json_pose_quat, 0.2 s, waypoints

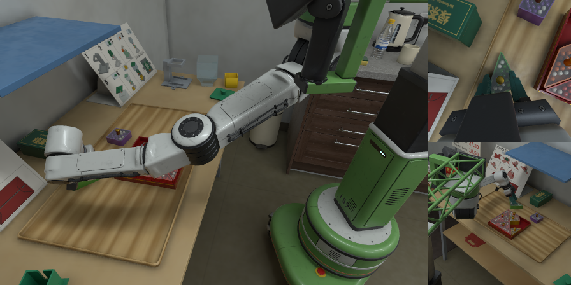R 999 -48 59, 13 -51 -85, -97 -24 0, 42. Base. Camera 694 608 667, -14 -76 -63, -99 15 4
{"arm": {"position": [0.999, -0.048, 0.059], "rotation": [0.167, 0.757, -0.594, 0.215], "gripper": 0.042}, "base": [0.000, 0.000, 0.000]}

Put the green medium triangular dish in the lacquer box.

{"arm": {"position": [0.999, -0.050, 0.055], "gripper": 0.002}}
